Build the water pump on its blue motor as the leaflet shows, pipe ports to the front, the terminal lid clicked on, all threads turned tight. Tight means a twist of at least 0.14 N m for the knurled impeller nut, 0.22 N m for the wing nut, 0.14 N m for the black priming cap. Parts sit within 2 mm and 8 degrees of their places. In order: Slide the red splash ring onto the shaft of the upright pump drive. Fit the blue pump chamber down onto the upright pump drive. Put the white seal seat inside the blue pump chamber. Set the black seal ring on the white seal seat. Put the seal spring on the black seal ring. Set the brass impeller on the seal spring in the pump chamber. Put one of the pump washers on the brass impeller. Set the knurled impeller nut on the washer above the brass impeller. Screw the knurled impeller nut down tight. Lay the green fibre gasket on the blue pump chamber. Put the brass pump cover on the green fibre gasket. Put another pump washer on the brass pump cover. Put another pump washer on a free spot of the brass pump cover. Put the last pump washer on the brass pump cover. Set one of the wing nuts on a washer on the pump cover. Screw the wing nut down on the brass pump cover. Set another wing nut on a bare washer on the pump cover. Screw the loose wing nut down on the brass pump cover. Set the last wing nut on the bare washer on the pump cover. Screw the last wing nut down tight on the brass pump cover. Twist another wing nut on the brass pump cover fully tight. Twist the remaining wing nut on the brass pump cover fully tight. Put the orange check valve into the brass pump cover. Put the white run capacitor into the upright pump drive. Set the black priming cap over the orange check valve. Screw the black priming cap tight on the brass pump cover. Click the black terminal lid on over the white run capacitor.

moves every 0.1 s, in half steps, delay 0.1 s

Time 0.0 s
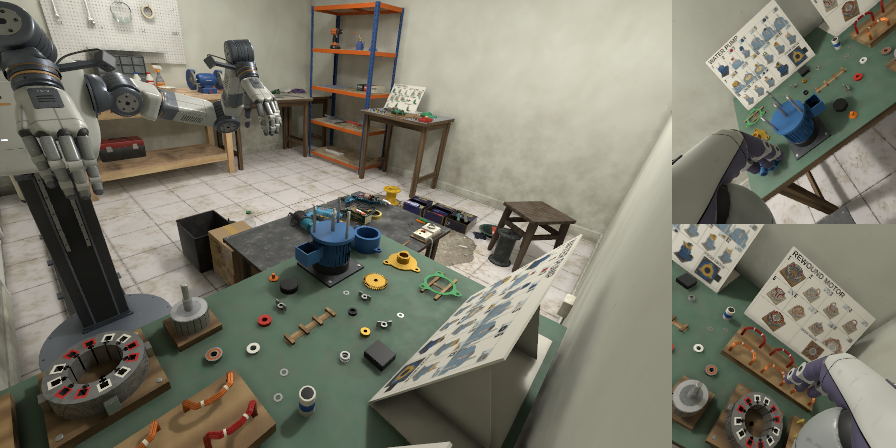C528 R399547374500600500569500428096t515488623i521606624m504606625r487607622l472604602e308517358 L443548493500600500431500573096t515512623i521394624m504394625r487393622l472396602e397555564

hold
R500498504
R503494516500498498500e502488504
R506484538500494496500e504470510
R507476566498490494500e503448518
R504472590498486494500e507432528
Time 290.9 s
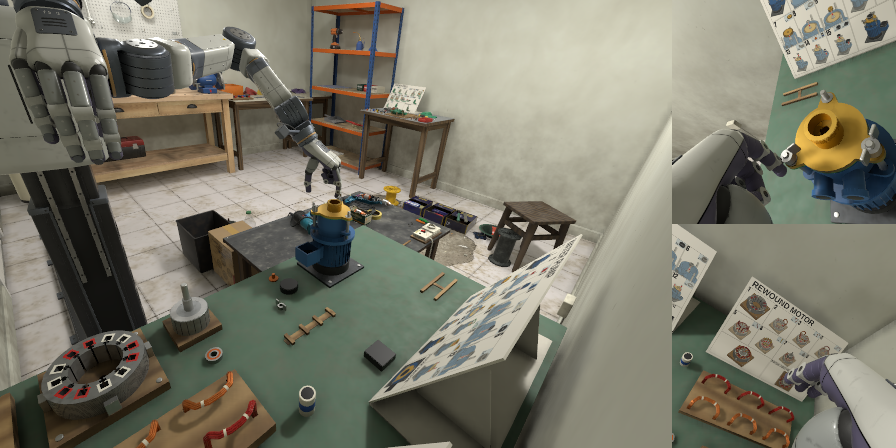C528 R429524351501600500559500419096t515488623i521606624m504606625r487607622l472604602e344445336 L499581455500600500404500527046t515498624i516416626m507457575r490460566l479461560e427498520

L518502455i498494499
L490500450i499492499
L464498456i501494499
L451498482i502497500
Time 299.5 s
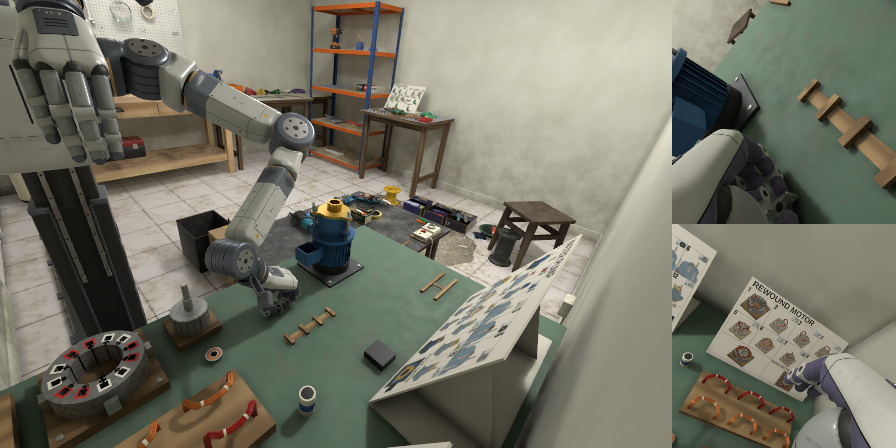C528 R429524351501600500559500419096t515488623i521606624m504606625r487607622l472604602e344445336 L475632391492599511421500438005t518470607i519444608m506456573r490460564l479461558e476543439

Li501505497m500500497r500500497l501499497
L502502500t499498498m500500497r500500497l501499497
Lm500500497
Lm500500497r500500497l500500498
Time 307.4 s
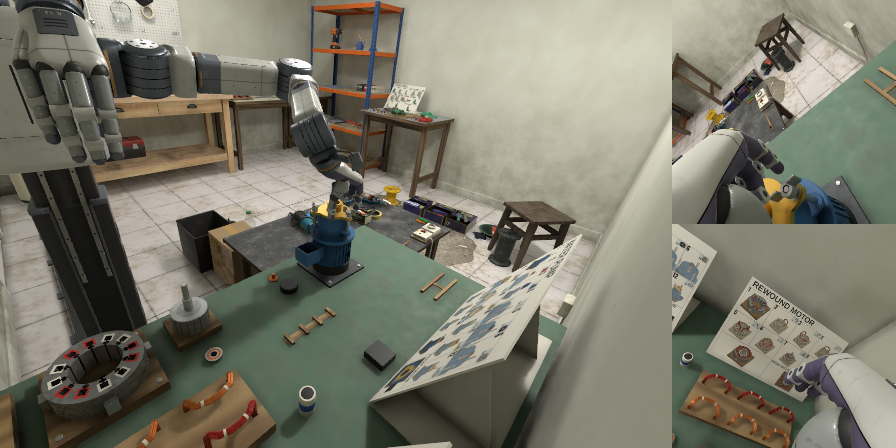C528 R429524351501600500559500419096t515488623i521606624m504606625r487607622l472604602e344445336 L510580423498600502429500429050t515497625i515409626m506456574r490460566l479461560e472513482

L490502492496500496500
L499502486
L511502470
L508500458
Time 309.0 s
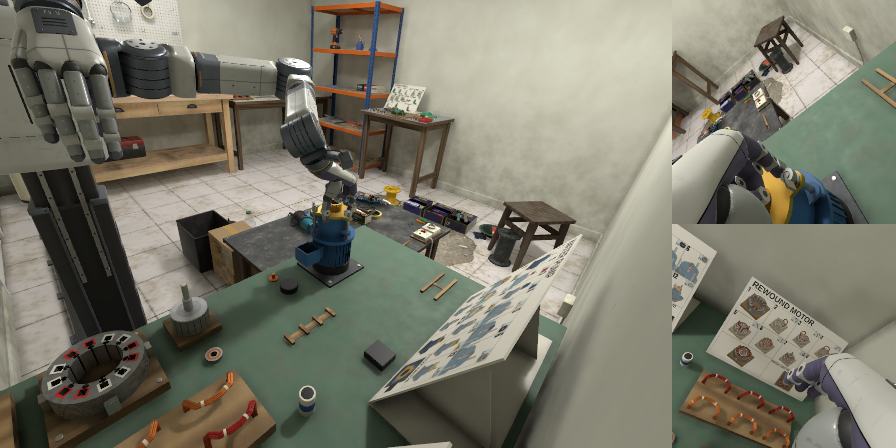C528 R429524351501600500559499419096t515488623i521606624m504606625r487607622l472604602e344445336 L509581421500600501429500429049t515497625i513410625m506456574r490460566l479461560e473515480

L482500449i502499500e518502463
L461498468i503502501
L452498494i502505501
L459498520i501507502
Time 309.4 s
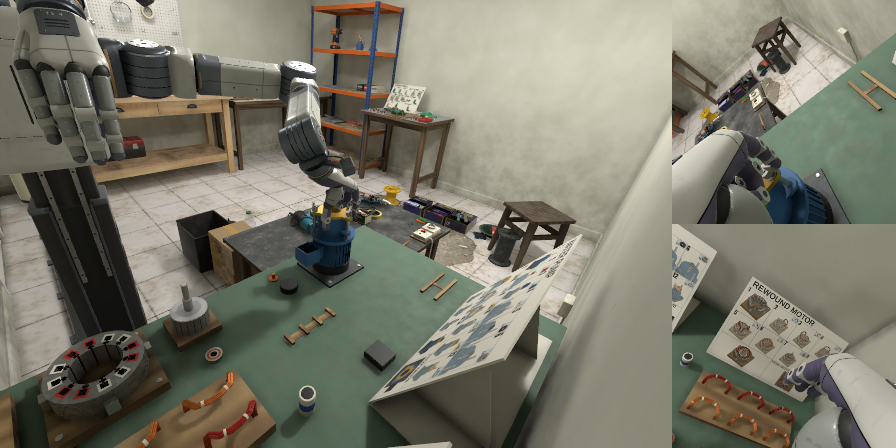C528 R430524350500600500559500419096t515488623i521606624m504606625r487607622l472604602e344445336 L505581414500600501429501429053t515497625i516403624m506456574r490460566l479461560e475515476

L476500543i500508501
L500500550i499506501
L524500547i498503500
L541500528
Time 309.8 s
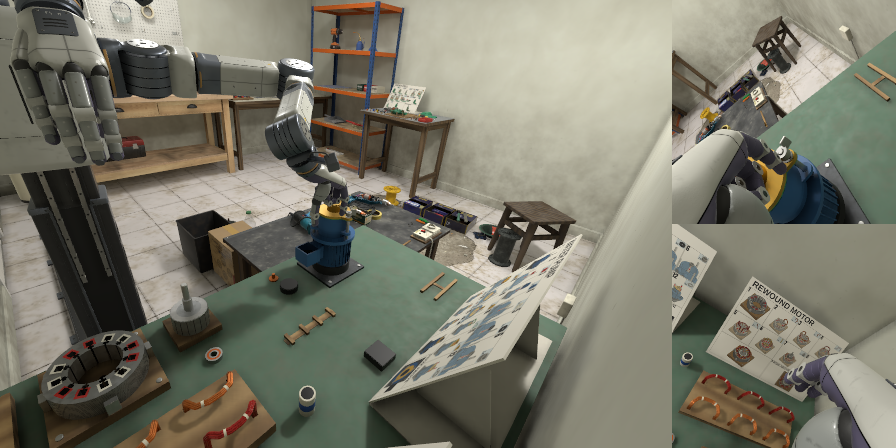C528 R429524350501600500559500419096t515488623i521606624m504606625r487607622l472604602e344445336 L502581420500600500429501430047t515497625i517414626m506456574r490460566l479461560e472513483

L550502502i498495499
L543504474i498492499
L528502451i500492499
L502500446i501496500
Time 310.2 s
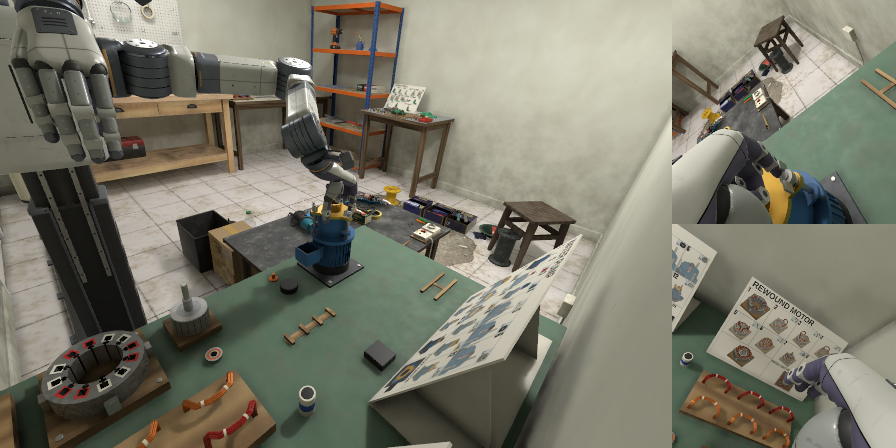C528 R429524351501600500559499419096t515488623i521606624m504606625r487607622l472604602e344445336 L509581421500600501430500429049t515497625i513410625m506456574r490460566l479461560e474514479

L476498453i502499500
L457498474i503503501
L452500502498502500500i502506501
L463500530i501507501
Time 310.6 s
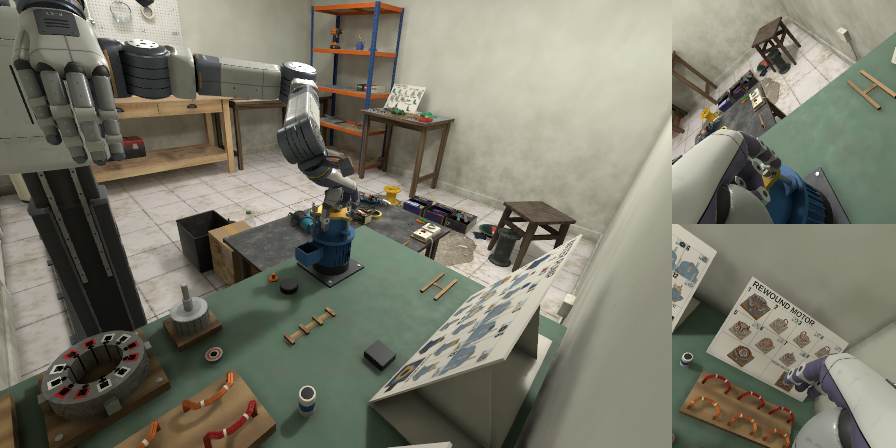C528 R429524350500600500559500419096t515488623i521606624m504606625r487607622l472604602e344445336 L504581413500600500429500429053t515497625i516403625m506456574r490460566l479461560e475515476

L482500549i500507501
L508500550i499505500
L530500539i498501500
L545502518
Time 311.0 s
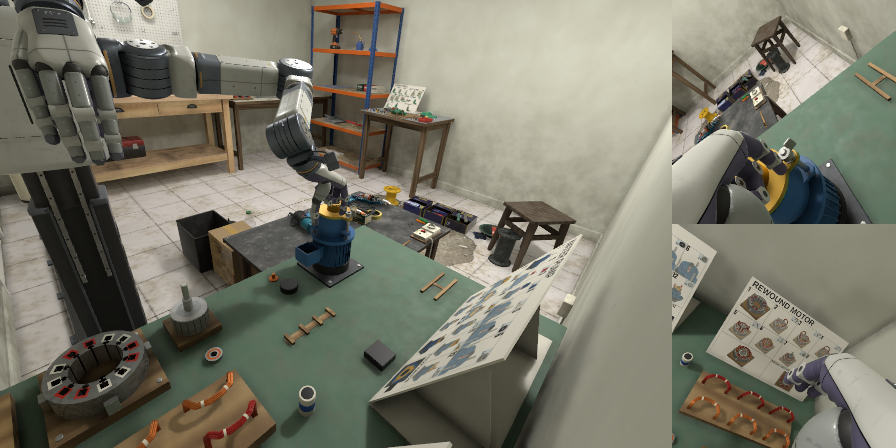C528 R429524351501600500559500419096t515488623i521606624m504606625r487607622l472604602e344445336 L502581421500600500428500430047t515497625i517415626m506456574r490460566l479461560e471513484

L550502492i498494499
L541502468i499491499
L520500447i501493499
L492500446
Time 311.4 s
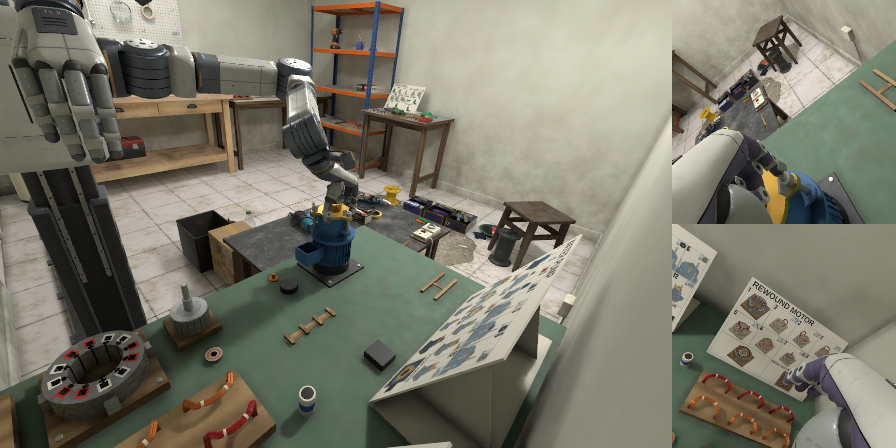C528 R429524351501600500559499419096t515488623i521606624m504606625r487607622l472604602e344445336 L509581420500600500429500429050t515497625i513408625m506456574r490460566l479461560e474515479

L470498457i502500501
L457498484i502504501
L453500512i502507502
L468500537i501508501
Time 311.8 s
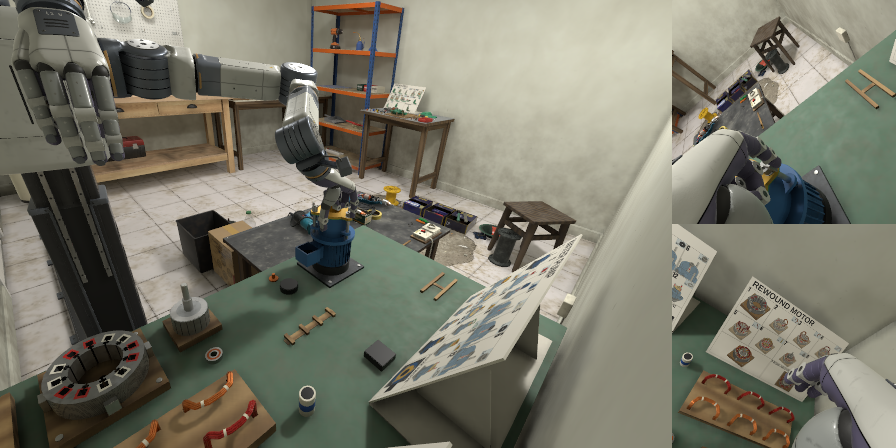C528 R429524350500600500559500419096t515488623i521606624m504606625r487607622l472604602e344445336 L504581414500600500429500430053t515497625i516403624m506456574r490460566l479461560e475515477

L490500550i499507501
L516500549i498504500
L537500536
L548502512i498497500
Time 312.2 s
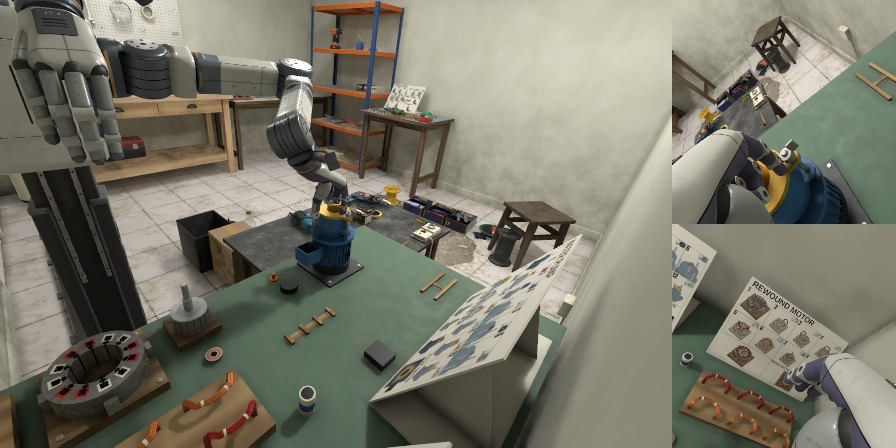C528 R429524351501600500559500419096t515488623i521606624m504606625r487607622l472604602e344445336 L502581421500600500428500430047t515497625i516415626m506456574r490460566l479461560e471513484

L549502484i498493500
L536502461i500491499
L514500447i502495499e524508453
L490500452
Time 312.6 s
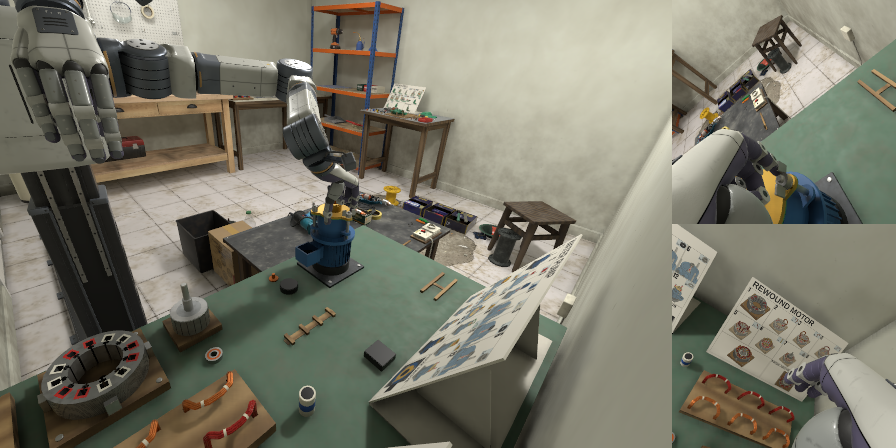C528 R429524351501600500559499419096t515488623i521606624m504606625r487607622l472604602e344445336 L509581419500600500429500429051t515497625i513407625m506456574r490460566l479461560e474515479

L471498467
L469498485i502505501
Li501509502
Li500513502
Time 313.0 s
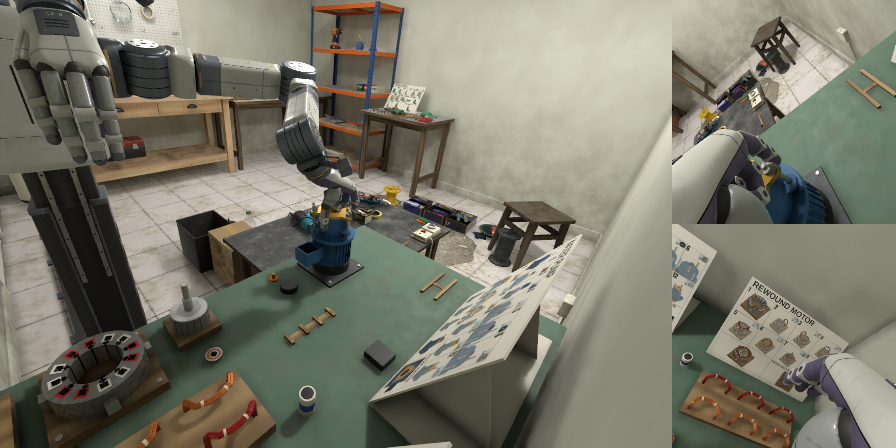C528 R430524351500600500559500419096t515488623i521606624m504606625r487607622l472604602e344445336 L505581414500600500429500430055t515497625i517399624m506456574r490460566l479461560e475515476

Li498516502
Li498517502
Li498519502
L496498496i498520502
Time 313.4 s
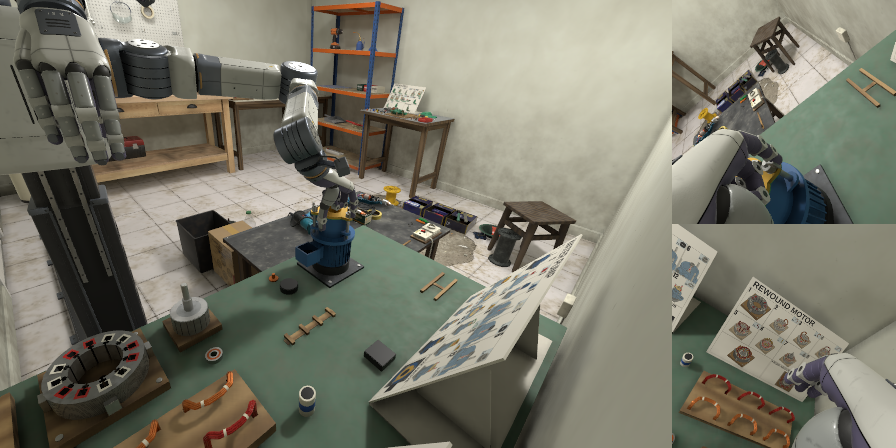C528 R430524351500600500559500419096t515488623i521606624m504606625r487607622l472604602e344445336 L505581414500600500429500430054t515497625i517401624m506456574r490460566l479461560e475515476

L504498502i498521502
L510496508i498521501
L510488508i498520501
L506482506i498517500
